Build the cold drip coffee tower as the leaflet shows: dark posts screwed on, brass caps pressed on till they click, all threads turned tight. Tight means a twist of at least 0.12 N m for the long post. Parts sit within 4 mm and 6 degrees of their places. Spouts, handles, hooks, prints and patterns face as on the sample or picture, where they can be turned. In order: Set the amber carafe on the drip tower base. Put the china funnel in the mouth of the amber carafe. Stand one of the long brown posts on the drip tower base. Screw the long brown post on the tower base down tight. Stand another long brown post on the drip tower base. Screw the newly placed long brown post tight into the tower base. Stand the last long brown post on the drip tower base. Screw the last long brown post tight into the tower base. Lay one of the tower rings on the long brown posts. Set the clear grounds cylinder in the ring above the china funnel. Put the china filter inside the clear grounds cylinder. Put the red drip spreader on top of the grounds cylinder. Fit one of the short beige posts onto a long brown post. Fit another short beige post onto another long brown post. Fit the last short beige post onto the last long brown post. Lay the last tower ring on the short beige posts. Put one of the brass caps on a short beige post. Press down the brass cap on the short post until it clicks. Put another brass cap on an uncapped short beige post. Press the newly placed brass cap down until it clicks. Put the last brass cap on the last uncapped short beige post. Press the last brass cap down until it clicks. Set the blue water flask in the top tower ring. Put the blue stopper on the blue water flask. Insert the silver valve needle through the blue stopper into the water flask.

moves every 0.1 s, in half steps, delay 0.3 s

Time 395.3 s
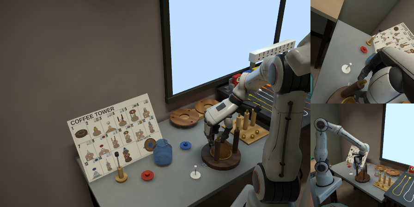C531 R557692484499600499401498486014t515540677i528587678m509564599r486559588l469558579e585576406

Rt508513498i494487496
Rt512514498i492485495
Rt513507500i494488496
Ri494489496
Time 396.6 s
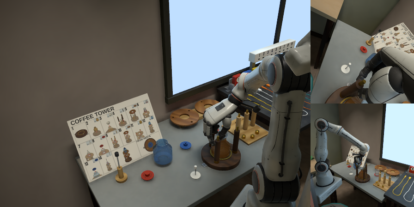C531 R556693485498600499401498485000t511551675i527581678m509564599r486559588l469558579e584576407

Rt506490501i500507500
Rt498497500i505503500
Rt489502500i511499500
Rt485507500i515494500
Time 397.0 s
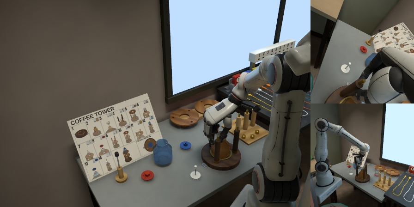C531 R557692485499600499401498485010t518543676i522584678m509564599r486559588l469558579e585576407

Rt486509500i512492500
Rt496509500i505491499
Rt506511500i497488498
Rt512514499i492485496
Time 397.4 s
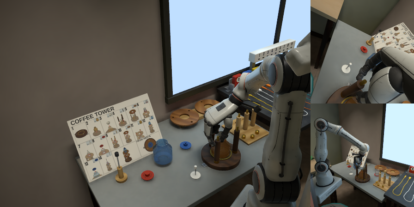C531 R557692484499600499401499486011t509543676i534585678m509564599r486559588l469558579e585576406

Rt513508499i493488496
Ri494488495
Rt513507499i494489495
Rt514508498i493489494
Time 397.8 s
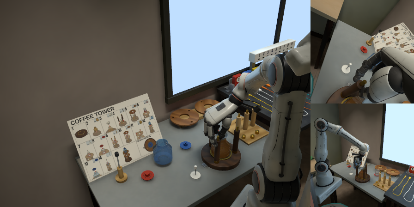C531 R557692484499600499401498486000t506552677i538577678m509564599r486559588l469558579e584576406

Rt515508497i493488494
Rt515509497i493487494
Rt516510497i494487495
Rt516510497i495487495
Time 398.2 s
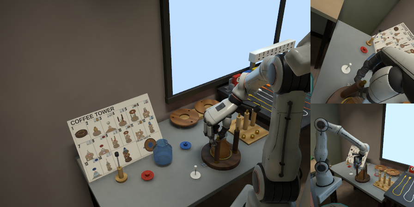C531 R556692484499600499401498485000t508552676i534580678m509564599r486559588l469558579e584576407

Rt516510497
Rt509493501i497502500
Rt508490501i499505500
Rt507490501i500507500
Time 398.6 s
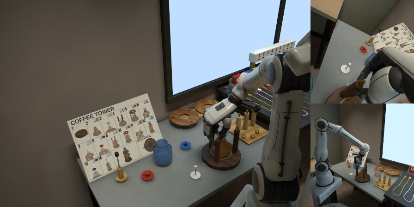C531 R556693485498600499401498485000t511551675i525581678m509564599r486559588l469558579e584576407

Rt500496501i503504500
Rt492500500i509501500
Rt486505500i514496500
Rt485509500i513492500
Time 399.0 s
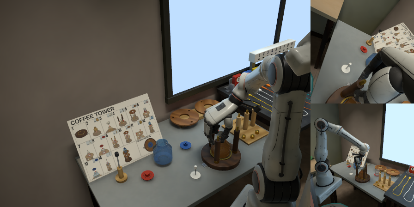C531 R557692484499600499401498485013t520541676i523586678m509564599r486559588l469558579e585576407

Rt491509500i507491500
Rt501511499i499489498
Rt510513499i494486496
Rt512513498i492484495
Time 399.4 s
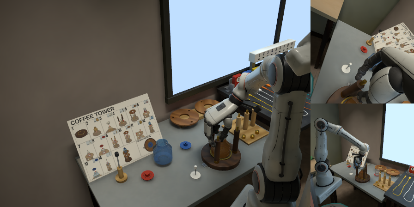C531 R557692484499600499401499486008t506544677i537583678m509564599r486559588l469558579e585576406

Rt513507500i494488496
Rt513507499i494489495
Rt514507499i493489495
Rt515508498i493488494
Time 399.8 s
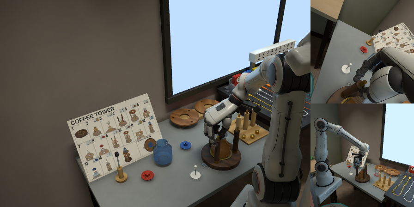C531 R557692484499600499401498486000t506553676i538577678m509564599r486559588l469558579e584576406

Rt515508497i493488494
Rt516509497i494487494
Rt516509497i495487495
Rt516510497i497486495
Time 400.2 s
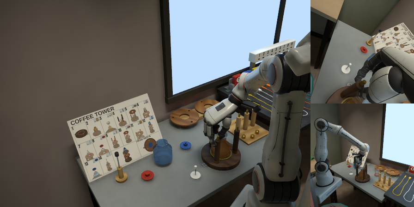C531 R556692484499600499401498485000t508552676i533580678m509564599r486559588l469558579e584576407

Rt515510497i499487495
Rt509491502i498504500
Rt508488502i499507500
Rt507489502i501507501
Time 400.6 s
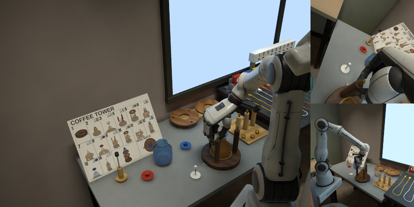C531 R556693485498600499401498485000t512551675i524581678m509564599r486559588l469558579e584576407

Rt496497500i506503500
Rt488503500i512498500
Rt484507500i514493500
Rt489509500i511491500
